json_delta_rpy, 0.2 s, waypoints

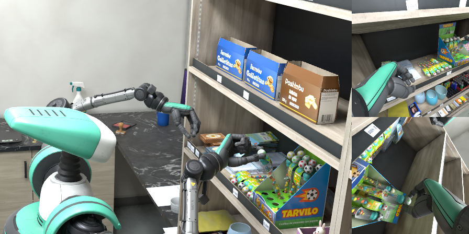R 535 -171 193, 94 -32 13, 29 94 20, 10, tips 15 29 125, 15 63 125, 7 43 67, -10 42 60, -21 40 54. L 472 196 124, 20 -56 -81, -95 10 -30, 5, tips 15 -37 125, 21 -57 125, 4 -57 125, -13 -57 122, -28 -60 109. Base. Camera -201 -1465 745, 33 89 -30, 94 -33 5

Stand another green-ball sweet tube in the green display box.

{"right": {"position": {"x": 0.0, "y": 0.1, "z": 0.1}, "grip": 0.00, "thumb": {"thumb_x": 0.5, "thumb_y": 3.9, "thumb_z": -0.7}, "index": {"index_x": 0.3, "index_y": -4.6, "index_z": -1.5}, "middle": {"middle_x": -0.1, "middle_y": 0.2, "middle_z": -0.4}, "ring": {"ring_x": -0.1, "ring_y": 0.1, "ring_z": 0.0}, "little": {"little_x": 0.4, "little_y": 0.0, "little_z": 0.0}}, "left": {"position": {"x": 0.0, "y": 0.2, "z": 0.0}, "grip": 0.06, "thumb": {"thumb_x": -0.1, "thumb_y": 0.1, "thumb_z": -0.4}, "index": {"index_x": 0.0, "index_y": -0.1, "index_z": 0.0}, "middle": {"middle_x": 0.0, "middle_y": -0.2, "middle_z": 0.1}, "ring": {"ring_x": 0.0, "ring_y": 0.1, "ring_z": 0.0}, "little": {"little_x": 0.0, "little_y": 0.3, "little_z": 0.0}}}
